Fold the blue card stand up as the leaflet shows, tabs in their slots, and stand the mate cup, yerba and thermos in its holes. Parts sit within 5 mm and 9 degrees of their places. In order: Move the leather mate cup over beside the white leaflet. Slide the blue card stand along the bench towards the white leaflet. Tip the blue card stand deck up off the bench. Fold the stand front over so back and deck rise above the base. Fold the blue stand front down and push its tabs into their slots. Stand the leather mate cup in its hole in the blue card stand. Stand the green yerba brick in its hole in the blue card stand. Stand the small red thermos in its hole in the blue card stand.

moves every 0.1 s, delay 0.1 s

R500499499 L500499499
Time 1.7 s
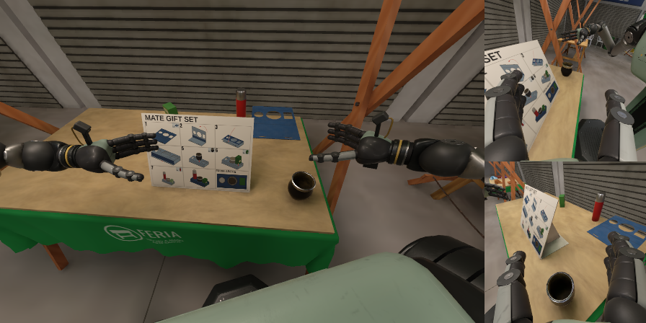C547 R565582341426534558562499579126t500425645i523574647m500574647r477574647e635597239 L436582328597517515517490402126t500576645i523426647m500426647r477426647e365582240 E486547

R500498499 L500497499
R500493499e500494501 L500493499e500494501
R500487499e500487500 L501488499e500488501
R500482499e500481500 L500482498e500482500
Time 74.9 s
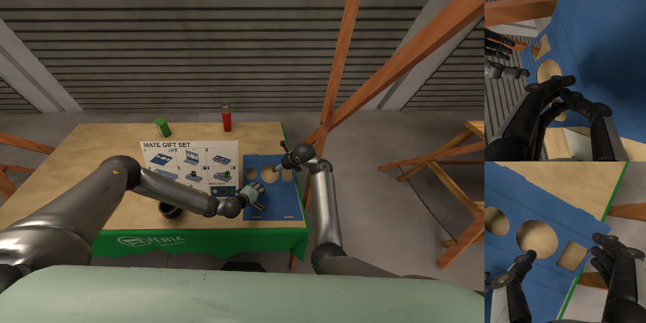C552 R554665371492590543583482553087t500444646i523549647m500549647r477550647e563633264 L524678342557556561464583458000t500500639i523507641m500490648r477507641e419593309 E502552

R501494512491476491500t500505501i500494500m500495500r500494500 L506497464507521493500t500508503i500491504m500503499r500491504e479515481
R502496513492476492500t500499500i500499500m500499500r500499500 L506500469506518494500i500493503e484514482
R503499513492477492500t500502499i500499500 L505504478504514495500e490511487
R502500513492477492500t500505499i500498500m500498500r500498500 L503507486503510497500t500501500i500499500m500503499r500499500e497507493
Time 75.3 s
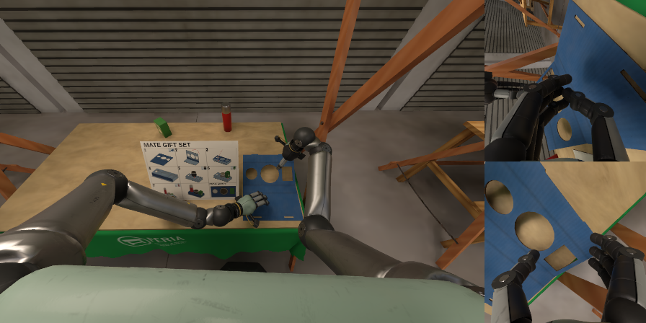C552 R555662377490596528554481582080t500448646i523546647m500546647r477546647e558624281 L528676327578544544462590478000t500505641i523500645m500491648r477500645e411599302 E502552

R502501513492477492500t500514499i500493500m500493500r500493500 L502511491502507498500t500491495i500505498m500508497r500505498
R502501513493477492500t500502500i500501500m500501500r500501500 L501513495501504498500t500482489i500510495m500513494r500510495
R502501511494479492500 L501514497500502499500t500482489i500510495
R501500508495483494500i500504500m500504500r500504500 L501512498t500491495i500503498m500509496r500503498
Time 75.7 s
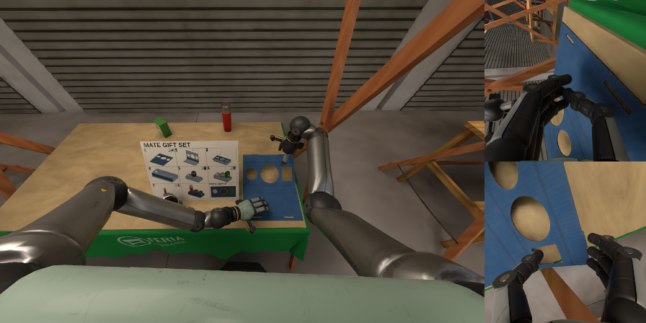C552 R555663383495599514520487597069t500456645i523543647m500543647r477543647e563613294 L529680322584540537463592485000t500503640i523502644m500492647r477502644e411603299 E502552

R500500505496489496500 L500511499t500499500i500496502m500506498r500496502
R501500502498493498500 L499512499t500507503i500492504m500504499r500492504
R500500501 L499515499t500511504i500492504m500503500r500492504
L499516499
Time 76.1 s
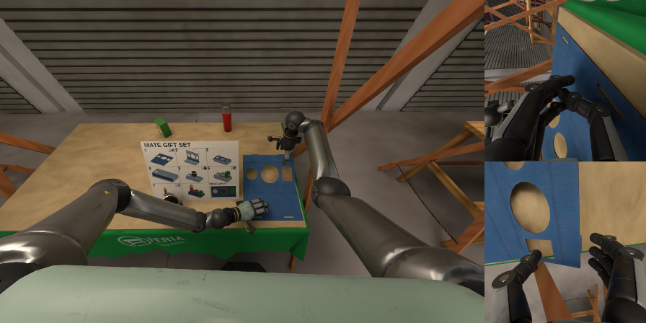C552 R556664386500600507500493600077t500452645i523547647m500547647r477546647e567606302 L529683323584540536463592485000t500499639i523502644m500489649r477502644e412604299 E502552

L499516499
hold
R501500500
hold
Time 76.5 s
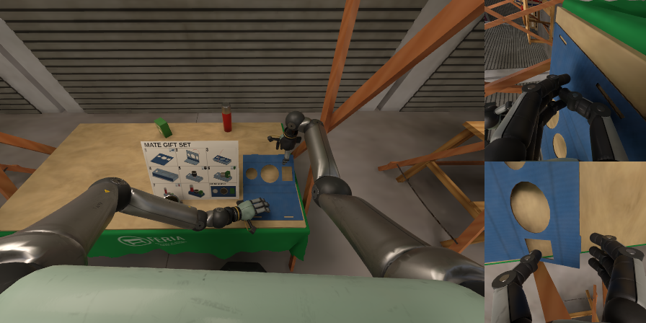C552 R556664387500600508500492600077t500452645i523547647m500547647r477546647e567606302 L529683323583542536461591484000t500499639i523498646m500488649r477498646e412603300 E502552

hold
R500510504499500500500t500501500i500499500m500499500
R500521507498500500500r500499500
R502523506t500503500
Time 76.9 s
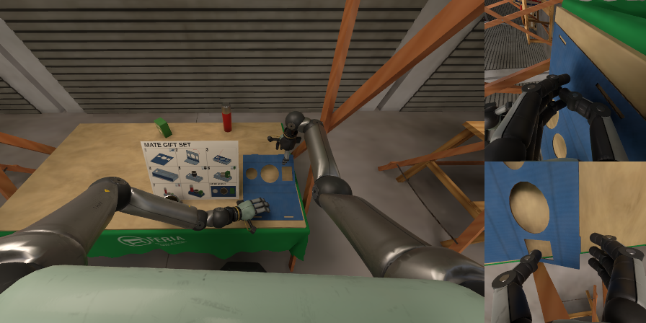C552 R555666388500600507500493600077t500452645i523547647m500547647r477546647e568605303 L529683324583543536460590484000t500499639i523498646m500488649r477498646e412603301 E502552

R502519504499500500500t500507500i500497500m500497500r500497500
R501515500t500502500
R500512496t500505500i500496500m500497500r500496500
R500510491t500501500i500499500m500499500r500499500
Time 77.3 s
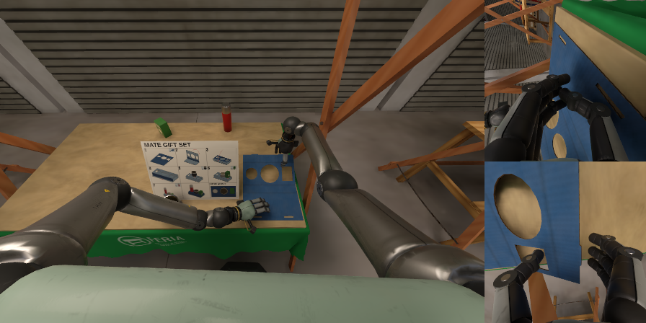C552 R556675389500600505500495600070t500456645i523544647m500544647r477544647e570603304 L529683323583543535460590484000t500499639i523498646m500488649r477498646e412603300 E502552

R501506489t500503500i500496500m500496500r500496500
R501502491t500503500i500498500m500498500r500498500
R501499494t500510499i500494500m500494500r500494500
R500495496t500502500i500498500m500498500r500498500
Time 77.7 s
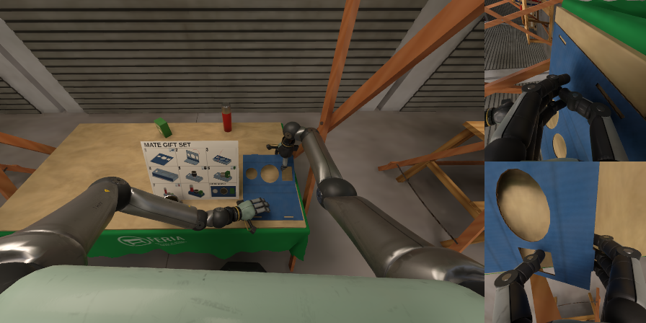C552 R556677385500600505500495600066t500458645i523541647m500542647r477541647e570607301 L529683323583543535460590484000t500499639i523498646m500488649r477498646e412603300 E502552

R500493496t500504500i500495500m500495500r500495500
R500492496t500502500i500495500m500500499r500501500 Lt500509503
R500490495t500504500
R500489494t500505500i500495500m500501500r500501500
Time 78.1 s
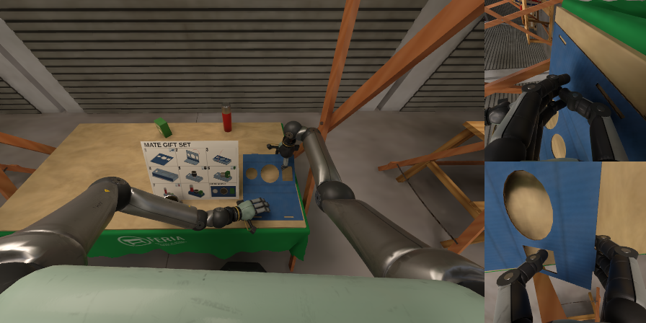C552 R556674383500600505500495600058t500463645i523537647m500539647r477539647e570608300 L529683323583543535460590484000t500499639i523498646m500488649r477498646e412603300 E502552

R501489493501500500500t500505500i500499500e495503498
R501489492t500505500e493504497
R501488492501499500500t500504499i500497499m500497500r500497500e487507494
R500488492t500511497i500492498m500493499r500493499e484508493
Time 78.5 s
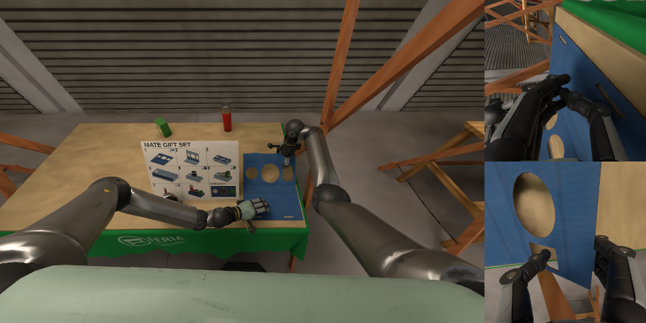C552 R556669381500600506500494600055t500468645i523535647m500540647r477540647e567611298 L529683323583543535460590484000t500500640i523498646m500488649r477498646e412603300 E502552

R500490492t500513496i500491498m500491499r500491499e484507493
R501490492t500518494i500489498m500489498r500489498
R501491492i500491499m500492499
R501493493t500510497i500493499
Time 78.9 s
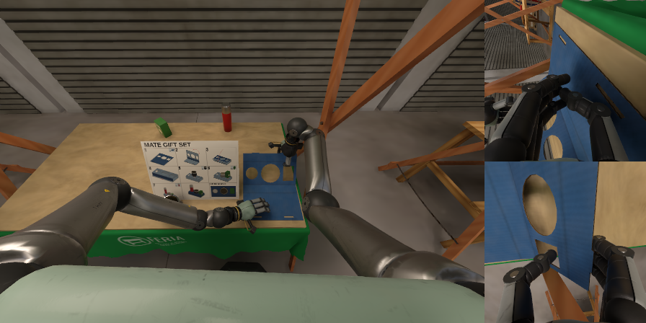C552 R556664377499600507499493600034t500480642i523529645m500532646r477532646e559614295 L529683323583543535460590484000t500500640i523498646m500488649r477498646e412603300 E502552

R501494493t500503499m500498500r500498500e490505494
R501494494t500502500m500499500r500499500e492506493
R501496495t500499500
R501497496t500501500m500499500
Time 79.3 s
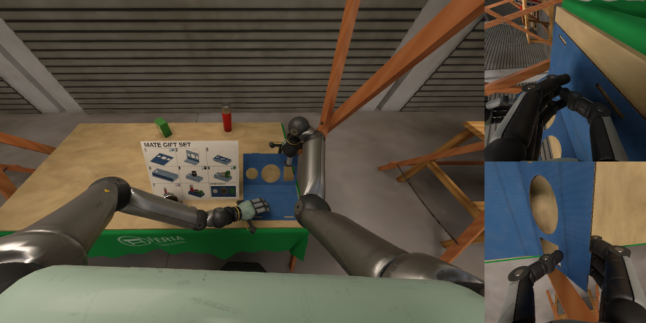C552 R556661375499600507499493600022t500488639i523525645m500527645r477527645e554616292 L529683323583543535460590484000t500500640i523498646m500488649r477498646e412603300 E502552

R500497497t500502499i500496499m500498500r500498500
Rt500512496i500486497m500489498r500489498
Rm500489498r500489498
Rt500509498i500488498m500491499r500491499
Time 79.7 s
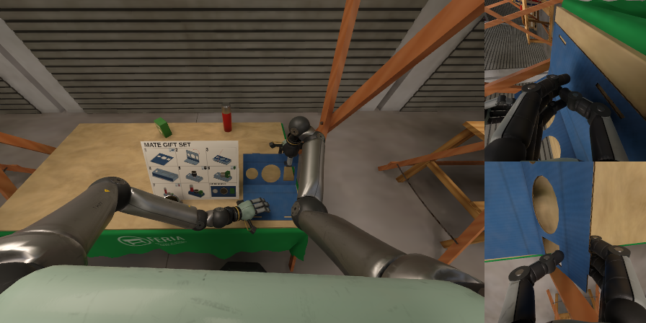C552 R556660373500600507499493600016t500490638i523523644m500524645r477524645e552617291 L529683323583543535460590484000t500500640i523498646m500488649r477498646e412603300 E502552

Rt500505500i500491499m500494500r500494500
Rt500504500i500493499m500496500r500496500
Rt500507498i500489498m500493499r500493499
Rt500508497i500488497m500492498r500492498
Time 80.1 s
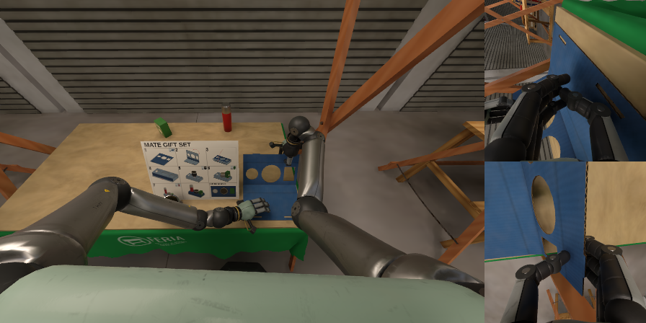C552 R556660374500600507499493600000t500499637i523514644m500515644r477515644e552617291 L529683323583543535460590484000t500500640i523498646m500488649r477498646e412603300 E502552

Rt500508497i500488497
Rt500509496i500487496m500492498r500492498
Rt500510495
Rt500511495r500492498
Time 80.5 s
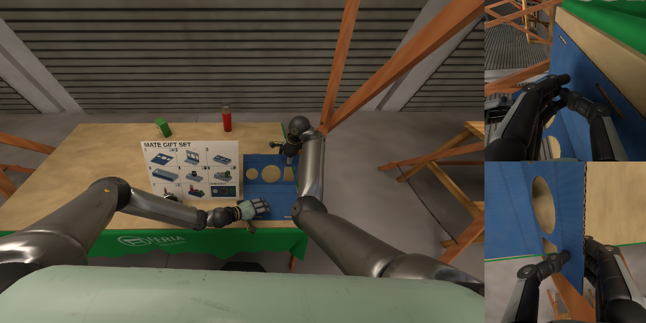C552 R556660374500600507499493600000t500499638i523513645m500514645r477514645e552616291 L529683323583543535460590484000t500500640i523498646m500488649r477498646e412603300 E502552

R501501499501500500500i500486495m500491497r500491497
R501502498508500500500t500511494e505514484
R502502497515500499500t500512494i500485495m500490497r500490497
R502502498519500499500
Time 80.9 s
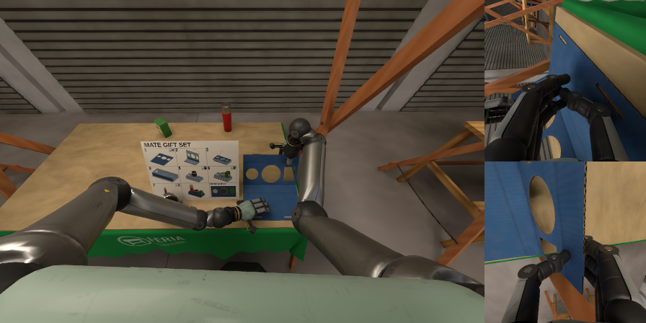C552 R556660373500599515500485599000t500499639i523513646m500514645r477514645e553619288 L530683323583543535460590484000t500500640i523498646m500488649r477498646e413603300 E502552

R502504502519500500500
R502507507518500501500e558517472
R502510510518499501500
R501513511518499500500
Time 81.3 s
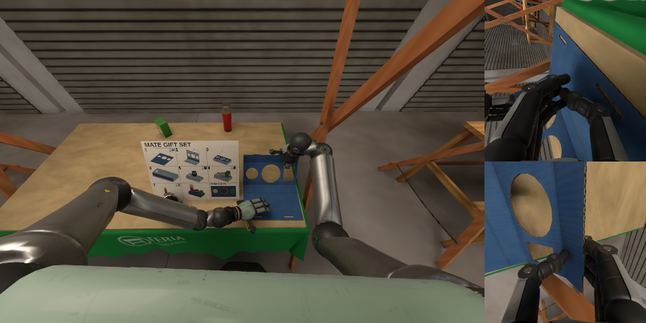C552 R556663376500590543500457590000t500499639i523513647m500514646r477514646e575628274 L530683324583542536460591484000t500500640i523498646m500488649r477498646e413603301 E502552

R501515511519500501500
R501515509519499501500t500513492i500485493m500491496
R501515507520499501500
R501514506520499501500
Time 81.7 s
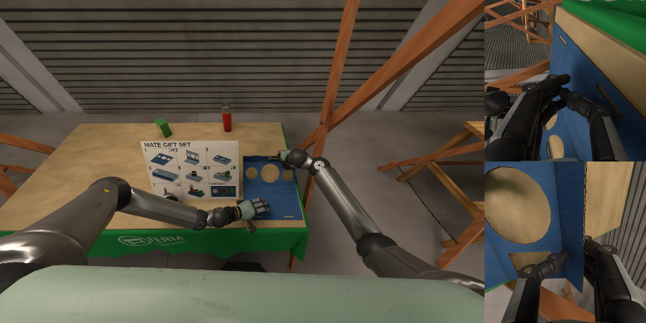C552 R555669380500579561499439579000t500499639i523513647m500514646r477514646e596625268 L529683324583543536460590484000t500500640i523498646m500488649r477498646e412603301 E502552

R501514505519499500500
R501512504517500500500
R501511503516500500500
R502509503513500500500
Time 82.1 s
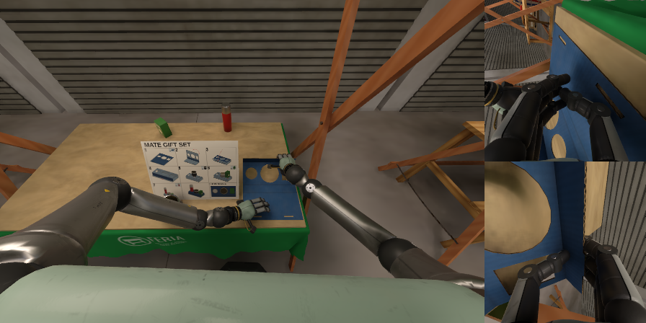C552 R555674381500562579500421562000t500499639i523513646m500514646r477514646e607621264 L529683324583543536460590484000t500500640i523498646m500488649r477498646e412603301 E502552

R502506501510500500500
R502496497504500500500
R501485493500500500500
R501476486497500500500e516492494
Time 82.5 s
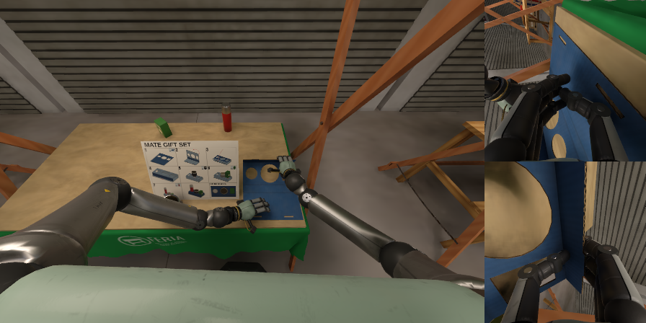C552 R556674380499554584499416554000t500499639i523513646m500514646r477514646e607622261 L529683324583543535460590484000t500500640i523498646m500488649r477498646e412603301 E502552

R501471479496500500500e519490492
R501472472496500500500e519490487
R501475467496500500500e519491484
R501479465496500500500
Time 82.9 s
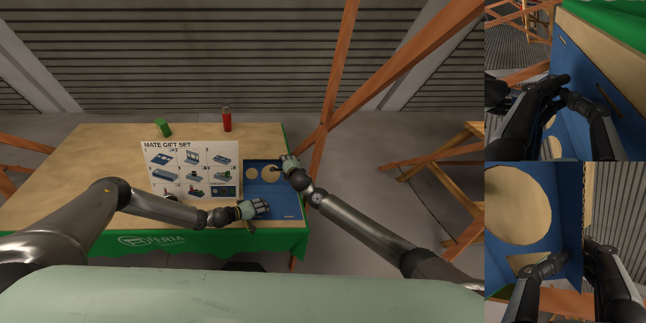C552 R556662370499559581500419559000t500499639i523512646m500514646r477513646e615618257 L529683324583543535460590484000t500500640i523498646m500488649r477498646e412603300 E502552

R500484467t500514492i500484493m500491497
R500487471
R500489473501500499500
R499490469502500499500
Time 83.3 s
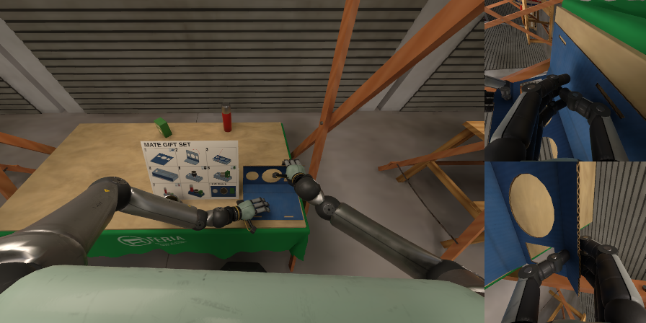C552 R556654355500560580500420560000t500499640i523512646m500513646r477513646e623613249 L529683324583543535460590484000t500500640i523498646m500488649r477498646e412603301 E502552

R499491462503499500500t500516490
R499495458504499500500
R499499457504500500500
R498503459504500500500
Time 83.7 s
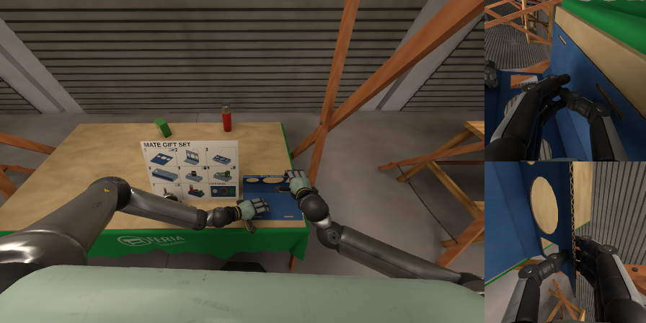C552 R556652340499557582500418557000t500498640i523512646m500513646r477513646e626611244 L529683324583543535460590484000t500500640i523498646m500488649r477498646e412603301 E502552

R498507462504500499500
R499509465505500499500
R499511467505499500500
R499511473504499500500t500518488m500493497r500492497e498499483
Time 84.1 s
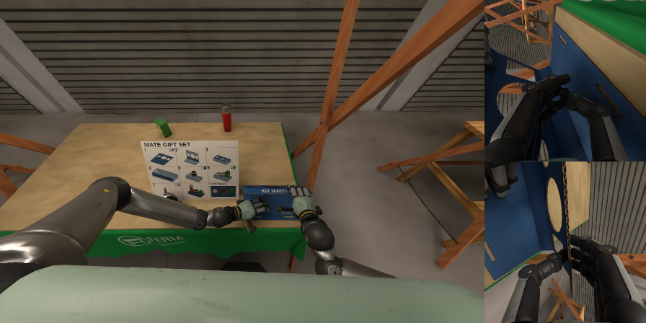C552 R556654325500551586500414551000t500498641i523512646m500513646r477513646e625613233 L529683324583543535460590484000t500500640i523498646m500488649r477498646e412603301 E502552

R498511478503500499500e498501488
R498509484502500499500e497502490
R498506488
R498503492501499500500
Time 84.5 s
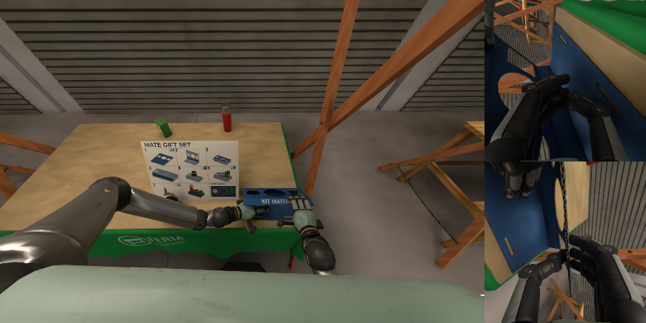C552 R556658316500548588500412548000t500498641i523513646m500513646r477513646e624613227 L529683324583543535460590484000t500499640i523498646m500488649r477498646e412603301 E502552

R499501496
Rt500519487i500483493m500493498r500493498
hold
hold
R499500499498499500500t500514491i500486494m500496499r500496499
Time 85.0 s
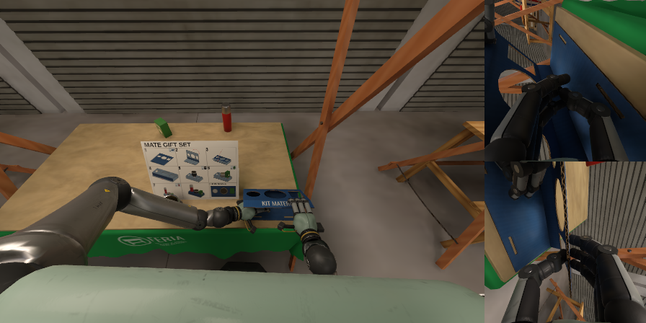C552 R557658315499547588500412547000t500498641i523513647m500513646r477513646e625612225 L529683324583543535460590484000t500499640i523498646m500488649r477498646e412603301 E502552

R499500500496499500500t500509494i500490496m500498499r500498499
R499500501495499499500t500503498i500496499m500499500r500499500
R499500501495498499500t500499500i500499500m500500499r500499500
R499500503494497500500i500501500m500501500r500501500
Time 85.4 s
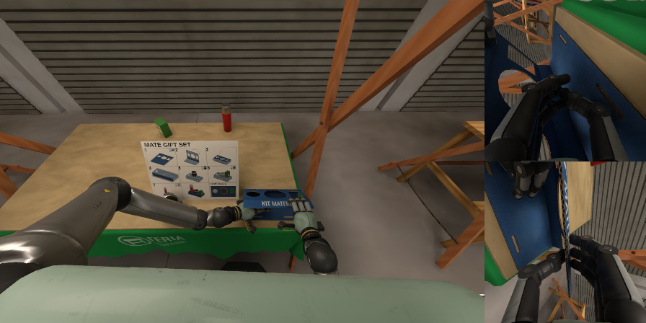C552 R556659315499551586499414551000t500496641i523514647m500514646r477514646e625612226 L529683324583543536460590484000t500500640i523498646m500488649r477498646e412603301 E502552

R500500505493497500500i500499500m500500499r500500499
R500500505493497500500i500500499m500501500r500501500
R500500505493497499500t500501499i500500499m500501500r500501500
R500501504493497499500t500496499i500504499m500505500r500505500
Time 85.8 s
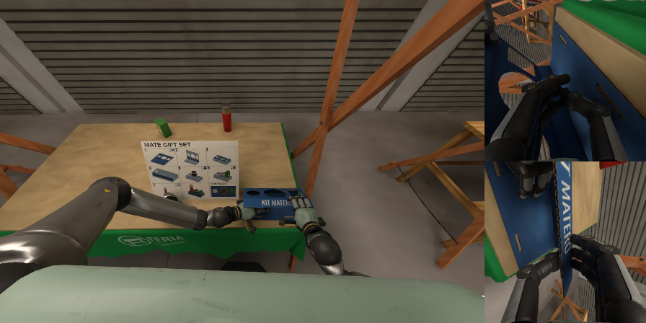C552 R556659316495559581497419559004t500494642i523516647m500516646r477515646e629608230 L529683324583543536460590484000t500500640i523498646m500488649r477498646e412603301 E502552

R501501503493498499500t500494500i500500499m500503500r500503500
R501501501492499499500t500489501i500503499m500506500r500507500
R501501501493499500500t500486503i500506500m500509501r500510501
R501501501496499500500t500485503i500510500m500509501r500510501
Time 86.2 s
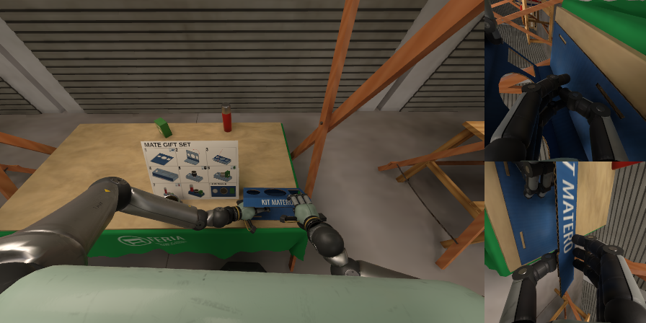C552 R557659317494567574494426567015t500487642i523520646m500521646r477520646e633604233 L529683324583543536460590484000t500499640i523498646m500488649r477498646e412603301 E502552

Ri500509500r500505501
R500500500t500493501r500501500
Rt500496501r500499500
R500500500499500500500t500495501m500502500r500501500 L498514499
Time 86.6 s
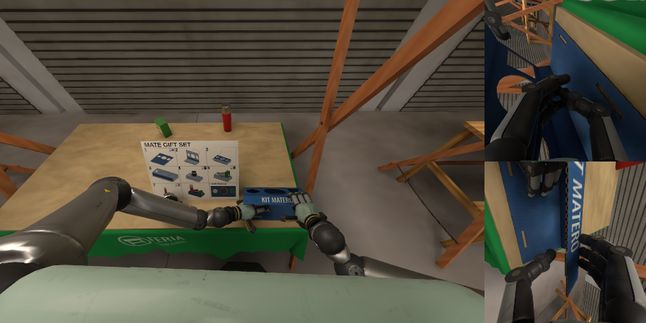C552 R557659317493569572494427569036t500475645i523530646m500529647r477528647e634601235 L529683324583543535460590484000t500499640i523498646m500488649r477498646e412603301 E502552

R500501500t500494500i500501500m500505499r500503499 L498510499
R500501500498500500500t500496500i500498501m500504500r500502500 L497504498
R500501499497500499500t500495500i500500501m500504500r500503500 L497499498e499502498
Rt500497500m500501500r500503500 L497495498
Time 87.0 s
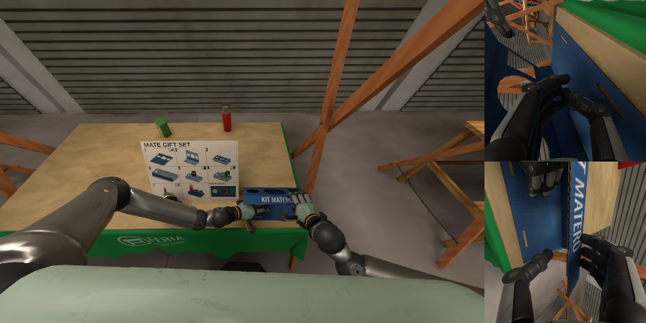C552 R557659316493571571494429570044t500471645i523531647m500533647r477530646e634600234 L529683323583542535461591484000t500502640i523498646m500489649r477498646e411603300 E502552

R499500498498500500500i500499500 L498494498
R499500498497500500500t500498500i500499499m500499500r500501500 L497495498t500495496i500504498m500507496r500504498
Rm500498500r500499500 L488497495t500484491i500509496m500512494r500509496
R499500499498500499500 L476499490t500479488i500511495m500514493r500511495e479499487
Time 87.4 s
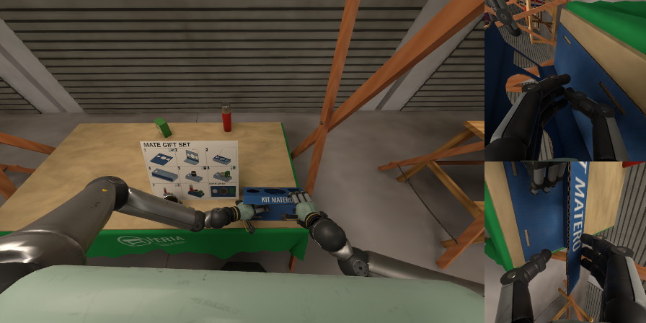C552 R557659316494573568493432573047t500468645i523532647m500533647r477533646e636599235 L528681323584540536463592485000t500505641i523500645m500493647r477500645e410602300 E502552

R499500497497500499500 L463500484t500487493i500505497m500510495r500505497e467498479
R499501496i500498500r500499500 L453500480t500496498i500498501m500508497r500498501e462493478
R499502495498500500500m500498500 L449500479t500504502i500493504m500505499r500493504e460491474
R499503494497500500500 L449499480t500509504i500491505m500503500r500491505e460489469
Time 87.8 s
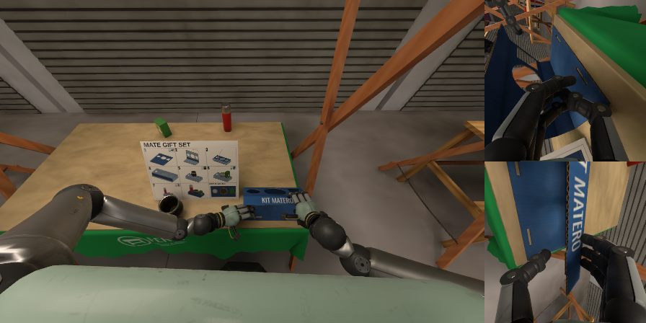C552 R557659315494575566493434575047t500467645i523532646m500532647r477532647e637597236 L511681315584540536463592485000t500500639i523506642m500490648r477505642e398600293 E502552

R499504494497500500500i500497500 L454494484497496500500t500507503i500493503e465485472
R499506493497500499500 L461488490493492500500m500502499r500496501e470481478
R499508491497500499500 L476482499490489500500t500509502i500492501m500495500r500492501e479483486
R499510490497500500500 L491479508489486500500t500520502i500481501m500483501r500481501e488487494
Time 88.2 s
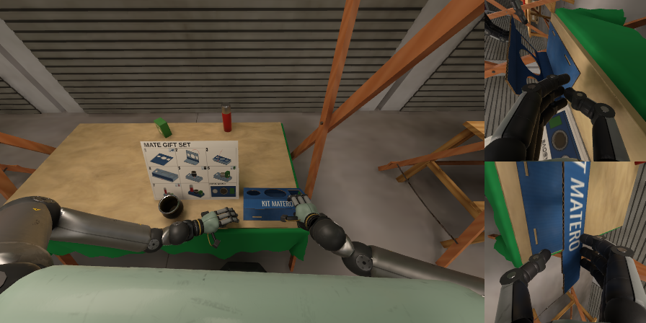C552 R557661313495578563493437577046t500467645i523531646m500531647r477531647e637596237 L492677310581543540464590476000t500507642i523498646m500492648r477498646e382594281 E502552

R500512490496500500500 L499478511488485500500t500525502i500476501m500482500r500476501
R501514490496500500500m500499500 L500477512488485500500t500521501i500481500m500482499r500481500
R500515490496500499500 L501477512488486500500t500512501i500487500r500487500
R499515491497501499500 L503479511488486500500t500505500
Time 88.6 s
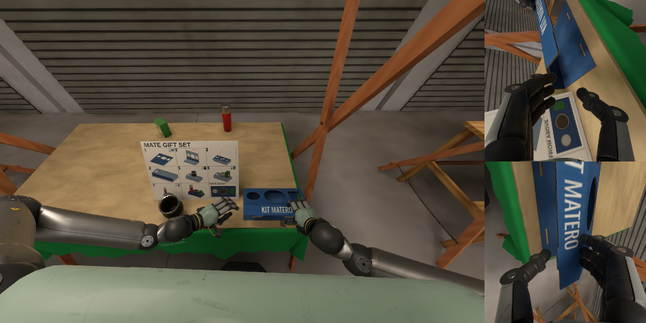C552 R557667308494581558493441581045t500467645i523531646m500531647r477531647e637596236 L491668315571551549472584453039t500530644i523476647m500473648r477476647e377589279 E502552

R499514492497501500500 L508482512488486500500m500498500
R499514493497501500500e498504502 L513485513488486500500
R500513495497502499500i500500501 L518487514488485501500t500499501m500501500
R499511496 L522489515488485501500e523500530
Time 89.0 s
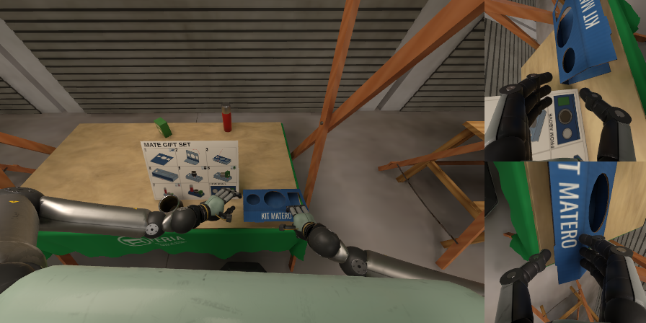C552 R557672306496583555494445583045t500467645i523530646m500531647r477531647e636598235 L495660321560560552485573433046t500532644i523471647m500469647r477471647e379586283 E502552

R499509496498501500500 L526491515488486500500e530499535
R499507497499501500500 L529493515488486500500t500499500
R499504498499502500500i500501500 L530495516487486501500m500501499
R499502498 L531495517487485501500
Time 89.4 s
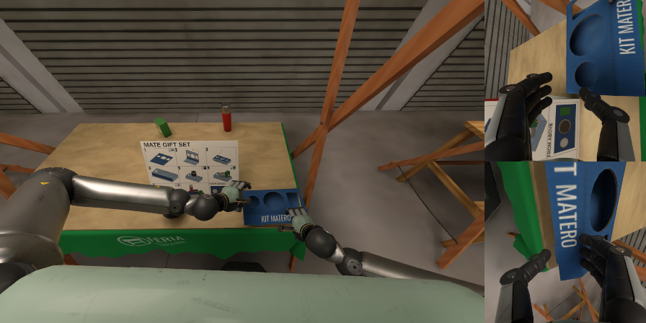C552 R556676304497584553495447584046t500467645i523530647m500531647r477531647e635600235 L506657328549570552500560420044t500531645i523471647m500470647r477471647e391587296 E502552

R499502499500501500500i500502500 L536498518488485501500
L541505518489487501500
Rm500499500 L544513517493491500500
Ri500502500 L543519514496496500500e548520503
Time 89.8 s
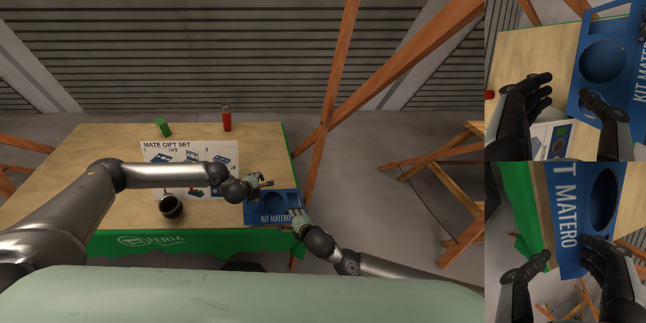C552 R556676304498585553497447585046t500467645i523530647m500531647r477531647e634601235 L523658337538579549517546413043t500531645i523471647m500471647r477471647e414593308 E502552

Ri500502500 L535519510e537517499
L523515506e525508500
Ri500502500 L511508503501500500500
L502502500
